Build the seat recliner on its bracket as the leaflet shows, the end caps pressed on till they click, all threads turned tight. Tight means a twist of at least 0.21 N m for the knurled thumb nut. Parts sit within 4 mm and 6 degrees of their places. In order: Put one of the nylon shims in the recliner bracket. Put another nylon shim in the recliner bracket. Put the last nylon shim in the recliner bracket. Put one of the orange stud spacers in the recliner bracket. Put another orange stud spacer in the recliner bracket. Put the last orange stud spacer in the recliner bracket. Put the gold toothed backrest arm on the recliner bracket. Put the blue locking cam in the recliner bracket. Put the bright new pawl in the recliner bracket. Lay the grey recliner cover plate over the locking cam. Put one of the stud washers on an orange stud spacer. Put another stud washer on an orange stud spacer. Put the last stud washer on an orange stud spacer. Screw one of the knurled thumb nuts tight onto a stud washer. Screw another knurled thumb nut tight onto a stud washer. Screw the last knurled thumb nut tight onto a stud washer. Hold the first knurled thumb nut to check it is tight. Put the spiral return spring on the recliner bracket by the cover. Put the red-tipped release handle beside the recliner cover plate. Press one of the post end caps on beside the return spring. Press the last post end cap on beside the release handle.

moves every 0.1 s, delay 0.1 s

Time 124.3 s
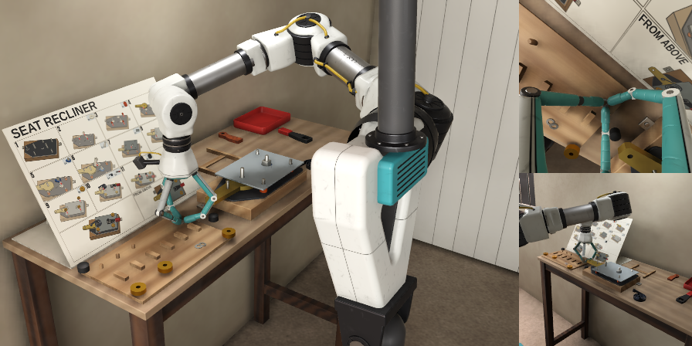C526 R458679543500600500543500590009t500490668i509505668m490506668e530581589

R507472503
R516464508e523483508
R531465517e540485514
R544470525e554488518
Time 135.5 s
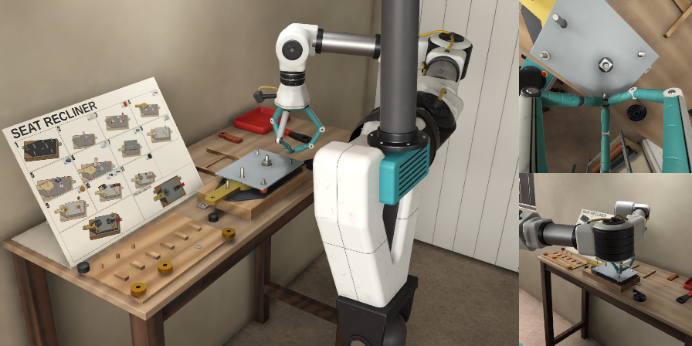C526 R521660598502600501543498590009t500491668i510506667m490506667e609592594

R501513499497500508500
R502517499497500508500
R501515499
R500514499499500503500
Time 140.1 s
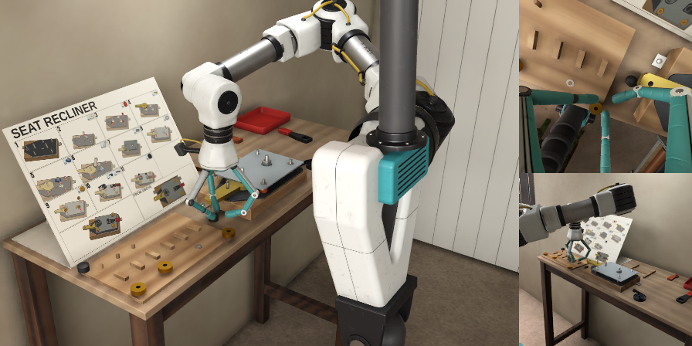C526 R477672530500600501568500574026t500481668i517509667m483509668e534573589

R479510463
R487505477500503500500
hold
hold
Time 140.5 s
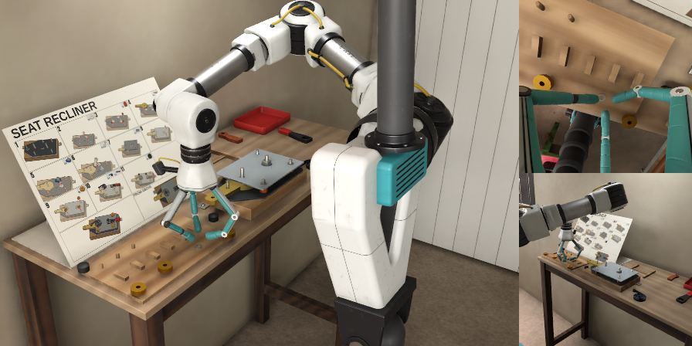C526 R470675519501600501571499570026t500481668i517509667m483509668e523574583

hold
hold
R501505498
R501510498499499501500
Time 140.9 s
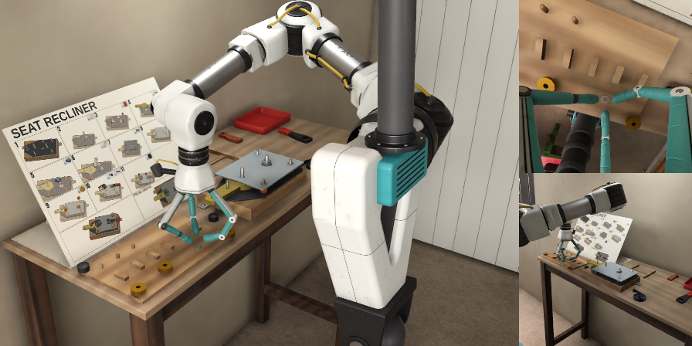C526 R470675519500600500571499570026t500481668i517509667m483509668e523574583

R501513498
R500512499
hold
hold
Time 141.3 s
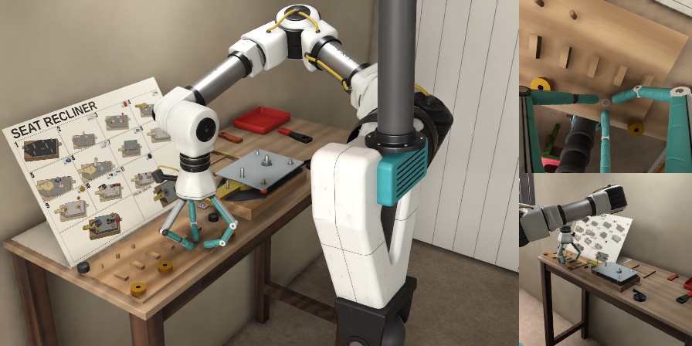C526 R470679519500600500571501571026t500481668i517509667m483509668e522577584

hold
hold
Rt500503500i498499500m503499500
Rt500505500i496498500m504498500
Rt500505500i496498500m504497500
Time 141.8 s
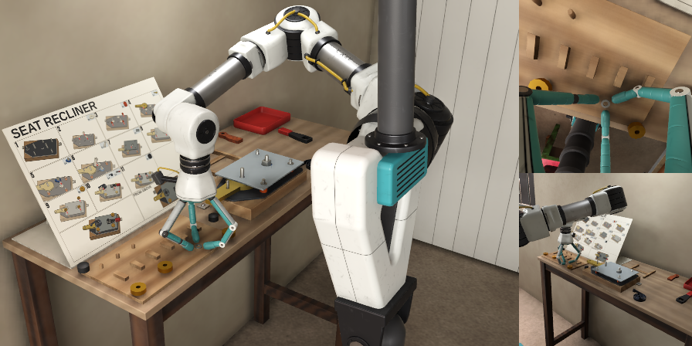C526 R470680519499600500571501571021t500484667i515509667m486509668e522577584

Rt500505500i496498500m504497500
Rt500505500i496498500m504497500
Rt500505500i496498500m505498500
Rt500505500i496498500m505498500
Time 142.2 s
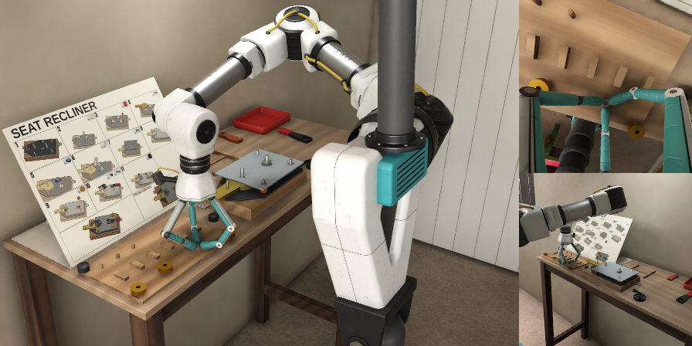C526 R470680519499600500571501571009t500490667i511506668m490505668e522577584

Rt500505500i500499500m501500500
Rt500502499i497498498m503498498
Rt500502498i496497497m503497497
R501499499t500501498m504497497
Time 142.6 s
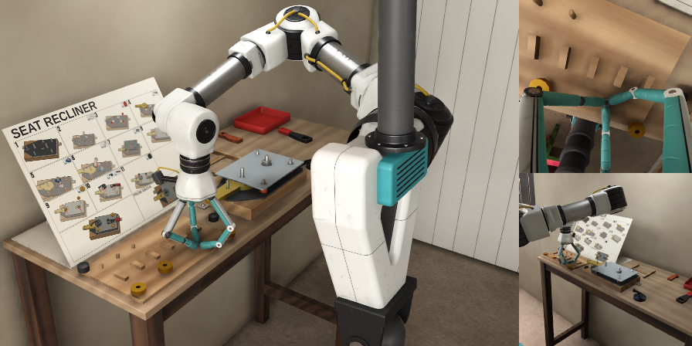C526 R470680519499600500571501571009t500492668i511506668m490506668e522577584

R501493500i496498498
R501486502
R505479514
R509475528
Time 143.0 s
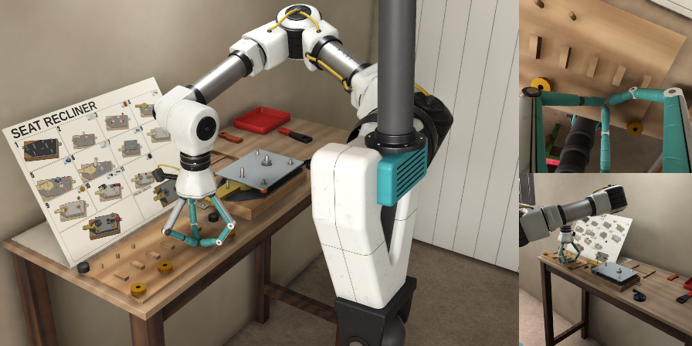C526 R470677520500600500571501571009t500491667i511506668m490505668e524575585

R514476543e546494522
R517478554e556495525
R519480560
R519481562
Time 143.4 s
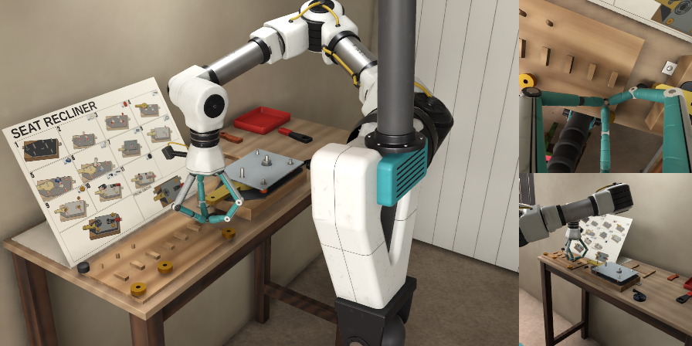C526 R475670536499600499571501571009t500491667i511506668m490505668e541573592

R520482562
R520482562i495499498
R520483563e555507512
R520483563e553506509
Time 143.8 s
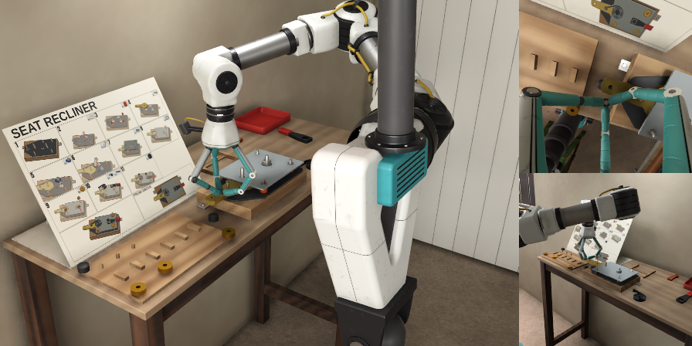C526 R482664556499600499571501571009t500491667i511506668m490505668e560576597

R520485563
R520487563
R520490564
R520493565
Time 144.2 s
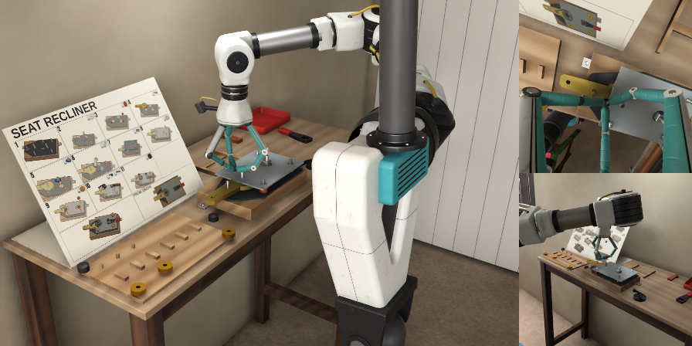C526 R488660576499600499571501571009t500491667i511507668m490505668e575579599

R521496565e534512501
R521499565e528511500
R520500563e525508499
R518500559
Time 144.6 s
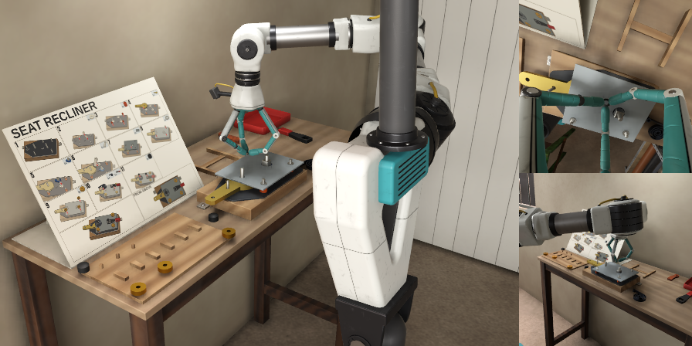C526 R495660597499600499571501571009t500491667i511507668m490505668e585582599

R515499548
R512499536
R508499521
R504499510
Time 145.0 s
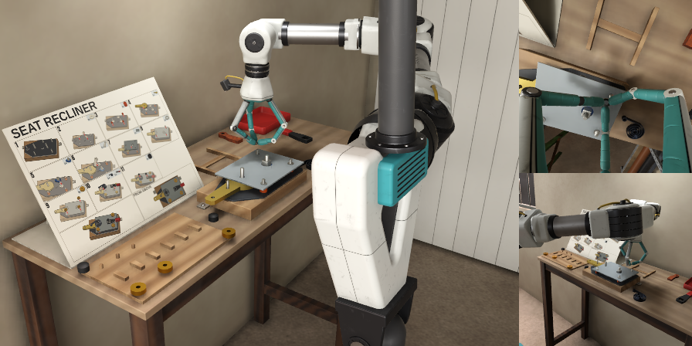C526 R500660611499600499571501571009t500491667i511507668m490505668e588584599

hold
hold
hold
R500507498
R500514497
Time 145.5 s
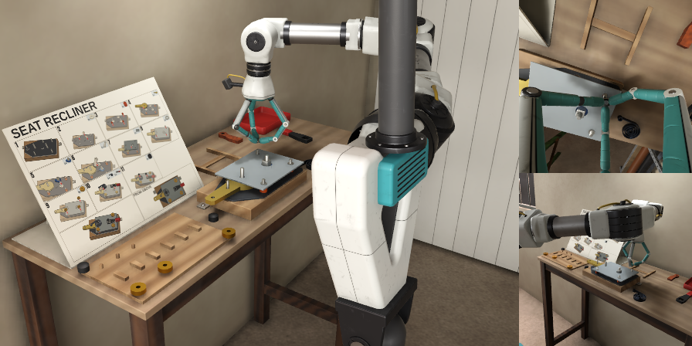C526 R500660612499600499571501571009t500491667i511507668m490505668e588584599

R501517497
R501515498
R501513498
R500512499
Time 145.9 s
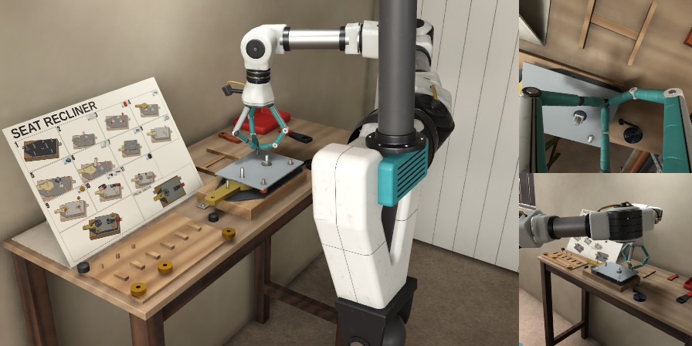C526 R500665612500600499571501571009t500491667i511507668m490505668e588586599

R500509499
hold
hold
hold
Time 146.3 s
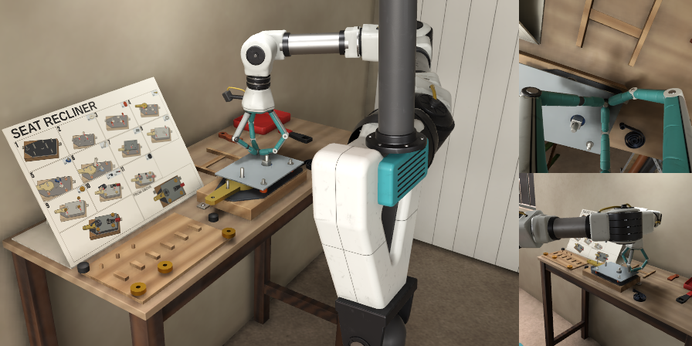C526 R500668612500600500571501571009t500491667i510506668m490505668e588587599

hold
Rt500501500i498499499m502499499
Rt500500501i499500500m501500500
Rt500499500i501500500m499500500
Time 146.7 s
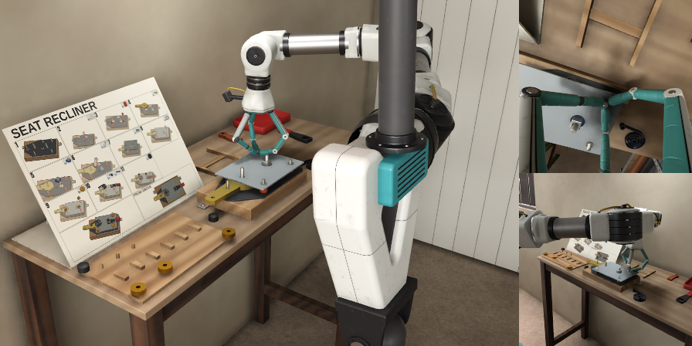C526 R500668612499600500571501571009t500491668i510507668m490505668e588587599

Rt500498500i502501500m498501500
Rt500497500i503502500m497502500
Rt500496500i503502500m497502500
Rt500490500i506503500m494504500
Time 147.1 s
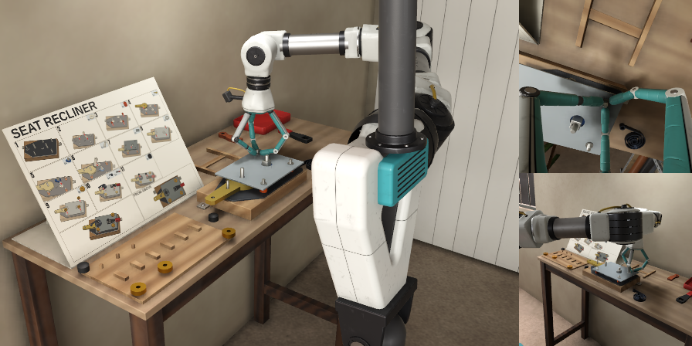C526 R500668612499600500571501571015t500488667i513508668m487507668e588587599

Rt500490500i504502500
Rt500491500
hold
Rt500500501
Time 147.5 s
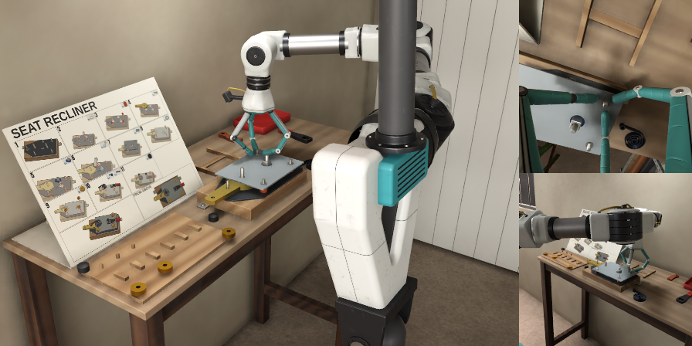C526 R500668612499600499571501571029t500477667i517510668m483510668e588587599

Rt500502499i497498498m503498498
Rt500503499m504498498
hold
Rt500502500
Rt500501501i502501501m497502501
hold
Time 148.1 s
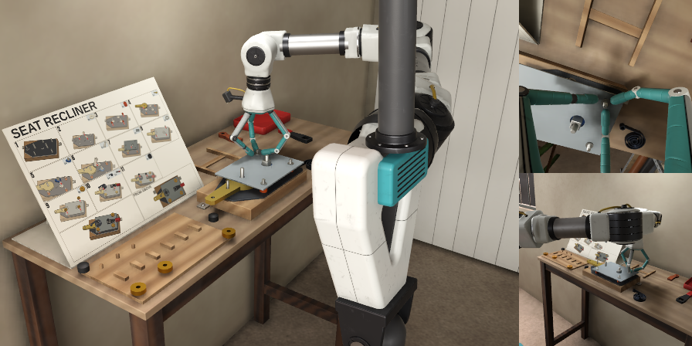C526 R500668612499600499571501571022t500480666i514508666m486508666e588587599

R500492498
R500482498
R500473498
R501468499e503490498
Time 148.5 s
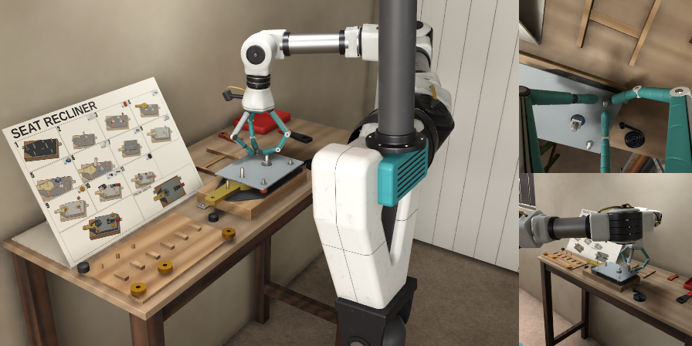C526 R500666612499600499571501571026t500480667i516509667m483510667e589586599

R501472499
hold
hold
hold
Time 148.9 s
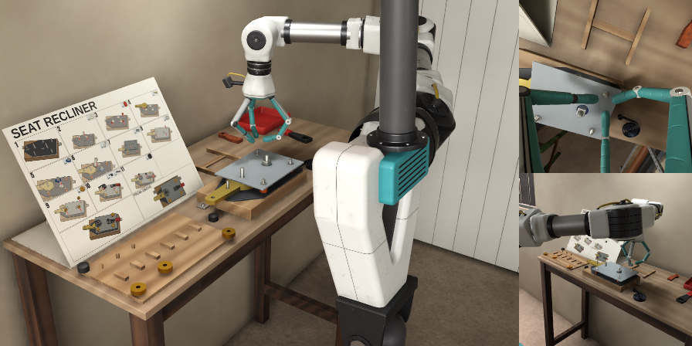C526 R500658612499600500571501571026t500480667i516509667m483510667e589583598

hold
R500498498
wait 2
Rt500500501i501501501m500500501
Rt500495507i505503507m496502507
Rt500468526i528516527m473515527
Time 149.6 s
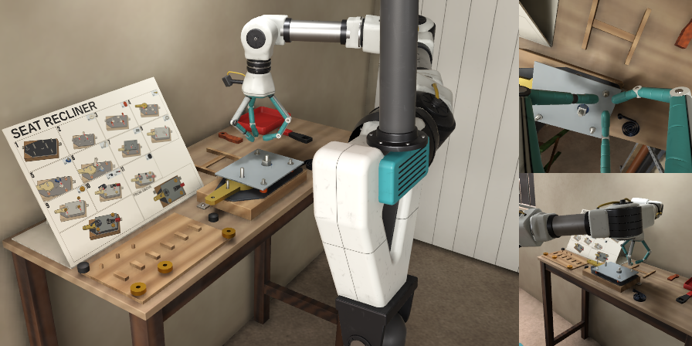C526 R500658612499600500571501571027t500480668i517510668m483510668e589583598

Rt500440531i551529532m449529532
Rt500439521i557533521m443533521
Rt500464506
hold
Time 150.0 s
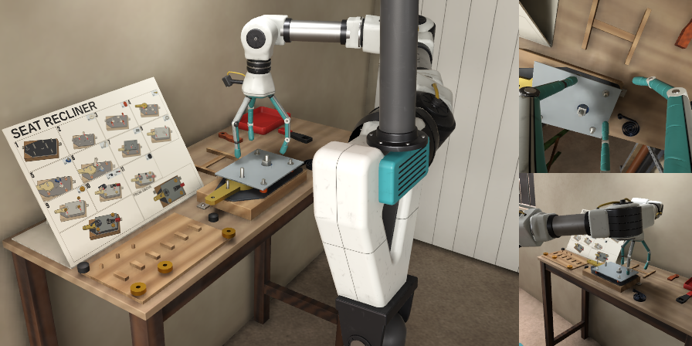C526 R500658612499600499571501571160t500414701i575543701m425543701e589583598

Rt500493499i504502499m496502499
Rt500494499
R500497498t500501499i498499499m502499499
R500489494500498500500t500510500i493496500m507496500
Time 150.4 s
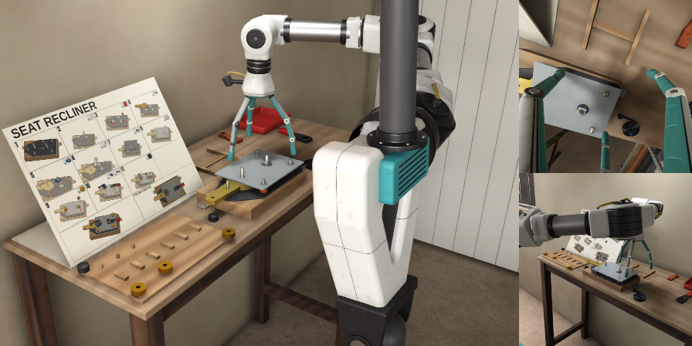C526 R500658612499600499571501571175t500404700i583548700m417548700e589583598

R498481488500496500500t500512500i490494500m510494500
R497480476500490500500t500511500i489494500m511494500
R495485466500484500500t500511500i490494500m510494500
R494490458500480500500t500511500i490494500m510494500
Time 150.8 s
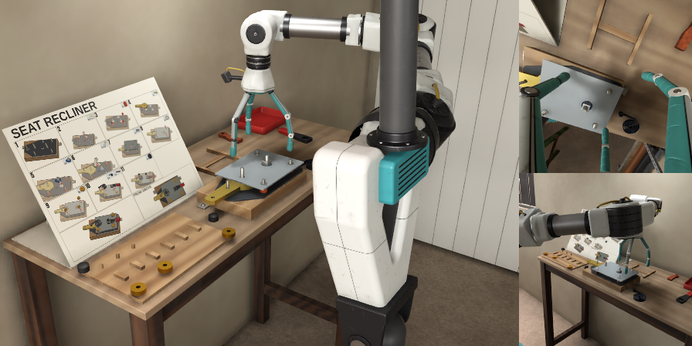C526 R499653608499600499566501575149t500419700i570541700m430540700e588582598

R493494455500479500500t500511500i490494500m510494500
R493496453500478500500t500511500i490494500m510494500
R493497453500478500500t500511500i490494500m510494500e490495500
R493497453500478500500t500511500i490494500m510494500e489494500
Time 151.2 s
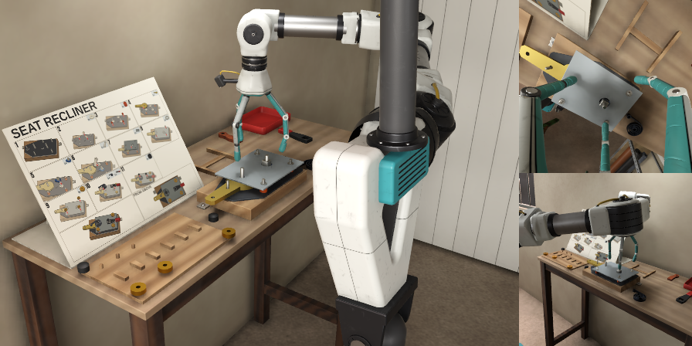C526 R497652594499600500547501588120t500434700i558533700m443533700e585580598

R493498453500479500500t500511500i490494500m510494500e488494500
R493499452500479500500t500511500i490494500m510494500e486494500
R493499452500479500500t500512500i490494500m510494500e485494500
R493500453500479500500t500512500i489494500m511494500e484494500
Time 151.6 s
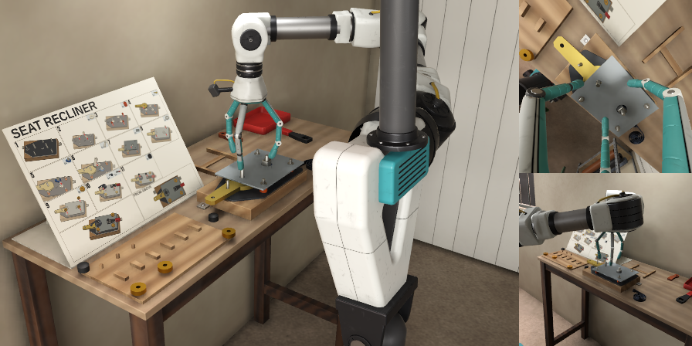C526 R494651580500600500525500597090t500449700i545526700m455525700e580577598

R493501453500478500500t500512500i489494500m511494500e480494499
R493502453499478500500t500512500i489494500m511494500
R493503453499477500500t500512500i489494500m511494500
R493504453500478500500t500506500i495497500m505498500
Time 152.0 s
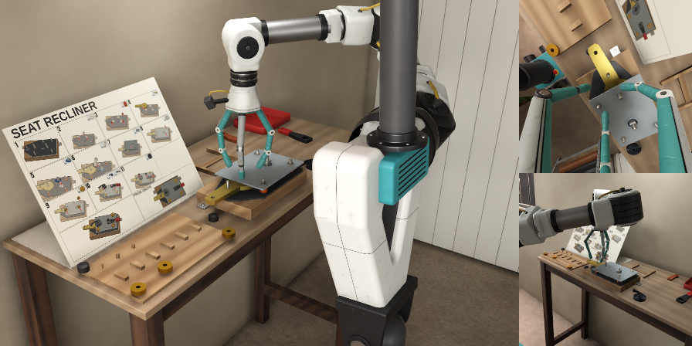C526 R491652565500600500501500600059t500465700i531518700m469518700e573575598

R494506453500478500500t500505499i494496499m506497499
R494508454500478500500t500503500i498499500m502499500e471496496
R494510454500479500500t500502500i498499500m502499500e469496495
R494513455500479500500t500504499i495498499m505497499e468498495
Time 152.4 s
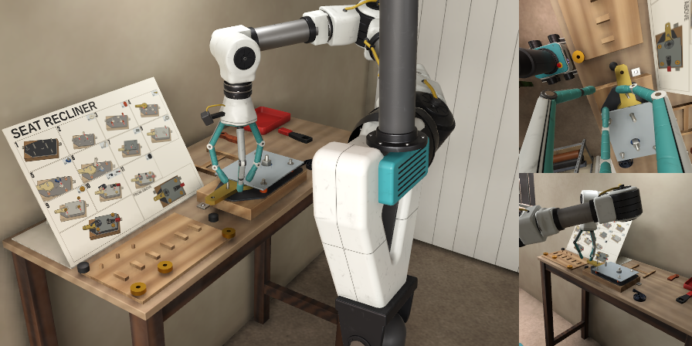C526 R489654551500600500477499597045t500472699i525514699m475515699e562573597

R493514455499479500500t500502500i498499500m501499500e467499494
R494516456499480500500t500504499i495497499m505497499
R494518458499481500500t500499501i501500501m499500501
R495520465500484500500
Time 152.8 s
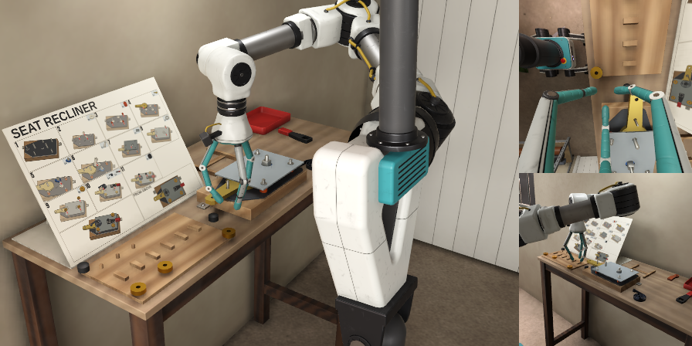C526 R487659537500600500455500589037t500475699i521512699m479512699e550572594

R496521474500488501500
R498516484m499501500
R500508492500496501500
hold
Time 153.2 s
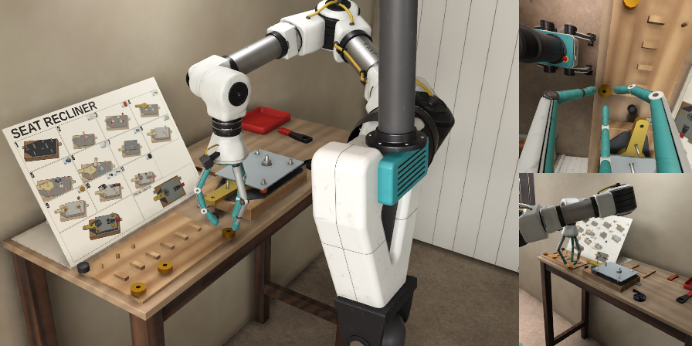C526 R485666529500600500444500583040t500473700i523513700m477513700e543574593

R501500498
hold
hold
R500505498500500499500
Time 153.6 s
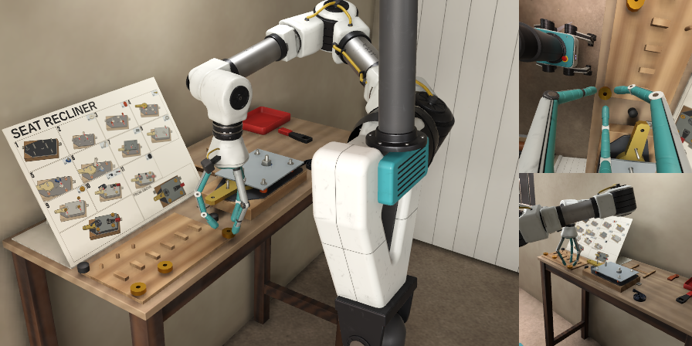C526 R485666529499600500443499582041t500473700i523513700m477514700e543574593

R500511498
R500514498
R500513499
R500509499
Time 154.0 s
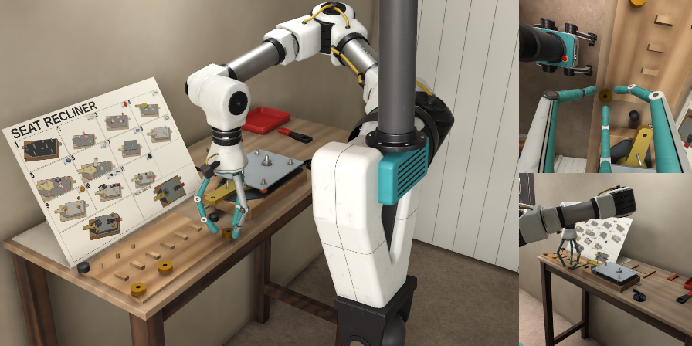C526 R485670529500600500443500582041t500473700i523513700m477514700e542576593

hold
hold
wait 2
Rt500506500i495498500m504497500
hold
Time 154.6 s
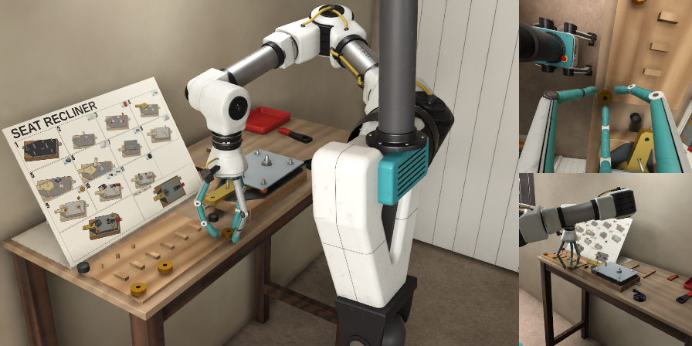C526 R485671529500600500443500582041t500474700i523513700m477514700e541577593

Rt500506500i495497500m504497500
Rt500503500i497498500m504498500
Rt500508498i492495498m508496498
Rt500516495i482489493m518490493
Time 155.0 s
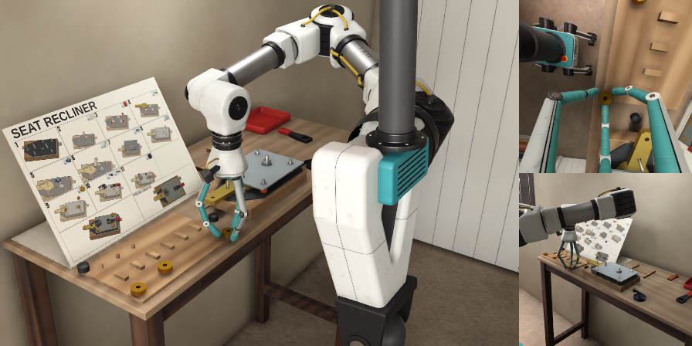C526 R485671529500600500443500582028t500480700i517510700m482510700e541577593

R500495499t500514495i484491494m516491494
R501487500t500509497i488493496m512493496
R505479509500494500500t500507498i490494496m510494497e520493505
R511473523500484500500t500506498i490493496m509494497e537494510
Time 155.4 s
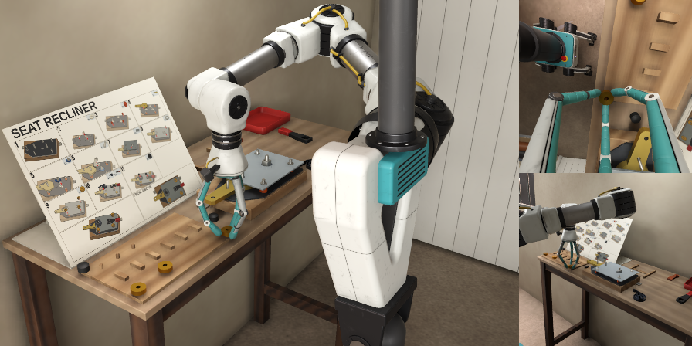C526 R485669529500600500443500582024t500483699i516510699m483510699e543576593

R517470538500473500500m509495497e553499514
R523468549500465500500e565503515
R526469556500461499500t500509497i487492495m513494496
R527469559500459499500t500512496i484490493m516492494
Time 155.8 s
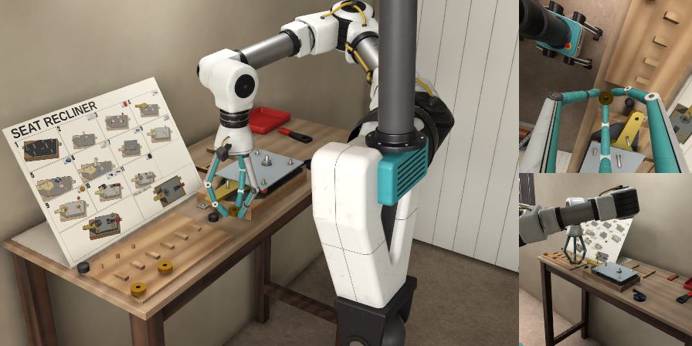C526 R491660541500600500422500563024t500482699i516509699m483509699e561576598

R527470559500459499500t500514495i481489492m519490493
R526470557500459499500t500515495i479488491m520489492
R523473550501463500500t500516495i478487491m522488492
R519478540501470500500t500516495i477486490m523487491
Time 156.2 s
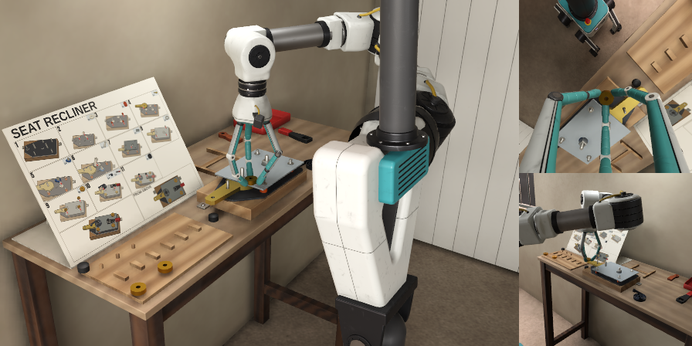C526 R499651560500600499403500523023t500484698i515510699m484509699e581580599

R513485527501479500500
R507491515m523488491
R503495506501495499500t500513496i482489493m519491493
Rt500510498i485491495m515493495
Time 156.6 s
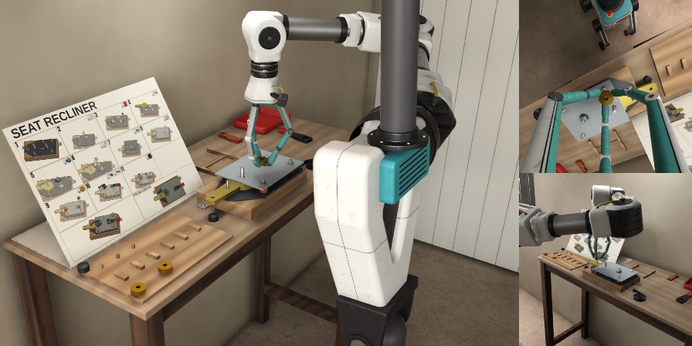C526 R504647569500600499400500500023t500484698i515510699m484509699e587582599

Ri485490494m515493495
R500499498t500510497
Rt500509497i486492495m513494496
Rt500508498i488494496m511495497
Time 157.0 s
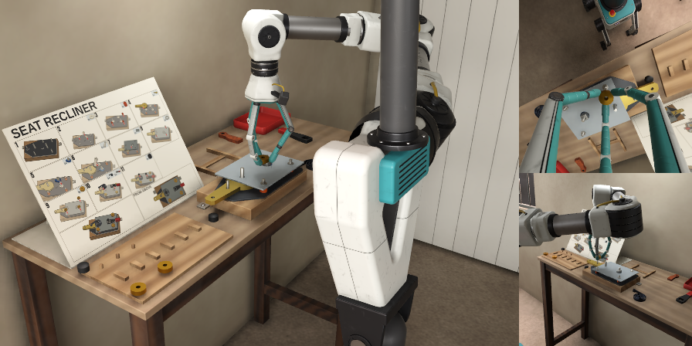C526 R504646570501600500400501500023t500483699i516509699m484510699e586582599

R501501498t500506498i489494496m510496497
R502509499500500501500m510496497e508503499
R502519499i491494497m509496497
R502526499i490494496
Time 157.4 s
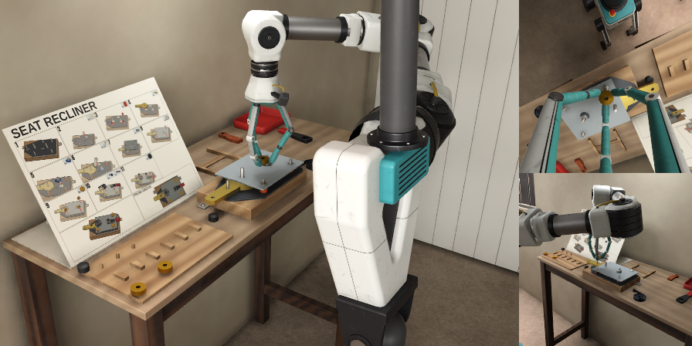C526 R504648570500600500400500500024t500483699i516509699m484510699e587582598

R501527498500500501500t500507498i488493495m511495496
R501523498i487493495m512494496
R501517499t500508498i486493495
R500510498t500509498i485492495m513494496
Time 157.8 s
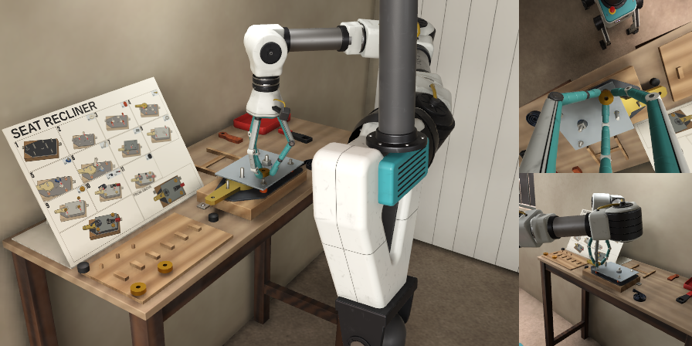C526 R504657570499600500400499500024t500483699i516509699m484510699e588585599

hold
Ri486492495
Rt500508498i487493496m512495496
Rt500507498i488494496m511495496
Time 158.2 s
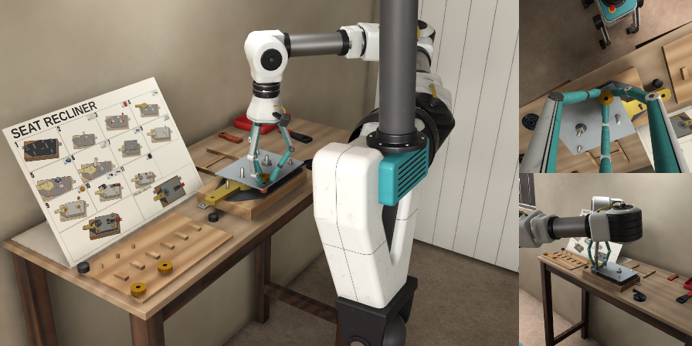C526 R504658570499600500400499500024t500482699i516509699m484509699e588586599

Rt500508498i487493496m512495496
R500499499500504500500t500510497i486492495m514494495
R500499498500523500500i485492495
R500499498500545500500e503497499
R500500498501563500500t500508498i487494496m511495497
R499499498501571500500t500507498i488495496m510495497
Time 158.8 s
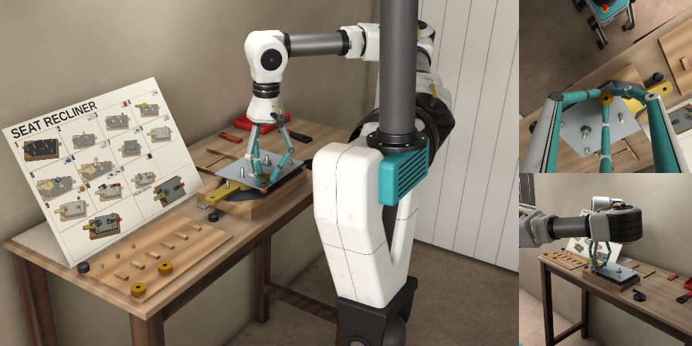C526 R504658570499600500404499528024t500483699i516509699m484510699e588585599

R499500498500574501500t500506498m509495497
R499500498500575501500i489496496e502499499
R499500499500576501500t500508498i488495496m510495497
R499499499500576500500t500511497i483493495m514492495
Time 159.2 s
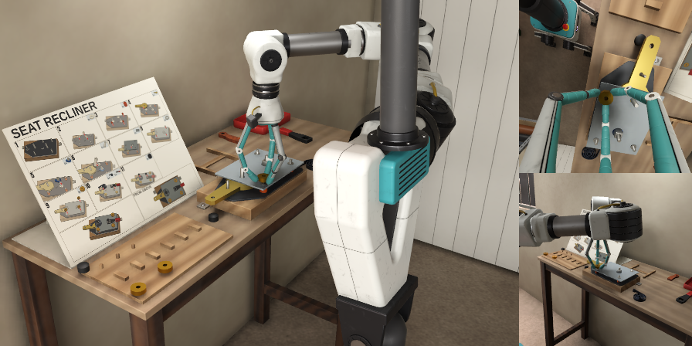C526 R504659569499600501454499589024t500482699i516509699m484510699e588584599

R499499499500576500500t500515495i478490492m519489493e501496499
R500499499500575500500t500516495m520489492
R500499499500575500500t500512496i482491493m517492494
R500499499500576500500t500510497i485492494m514494495
